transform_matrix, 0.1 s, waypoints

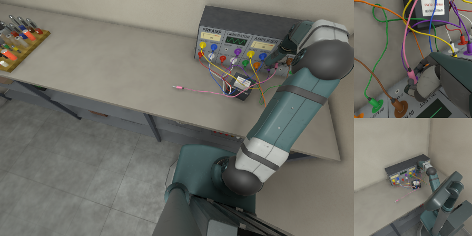R 700 -200 956, 37 -63 -68, -2 73 -69, 3, tips 19 33 106, 19 58 107, 7 45 62. Base. Camera -2 189 1520, 40 11 -91, 26 -96 0
matrix: -0.930 -0.025 0.365 0.700 -0.268 0.725 -0.634 -0.200 -0.249 -0.688 -0.681 0.956; gripper: 0.003; thumb: 0.019 0.033 0.106; index: 0.019 0.058 0.107; middle: 0.007 0.045 0.062
base: 0.000 0.000 0.000

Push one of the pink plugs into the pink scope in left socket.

matrix: -0.931 -0.023 0.364 0.700 -0.266 0.726 -0.634 -0.200 -0.250 -0.688 -0.682 0.956; gripper: 0.000; thumb: 0.020 0.042 0.103; index: 0.020 0.051 0.103
base: 0.000 0.000 0.001
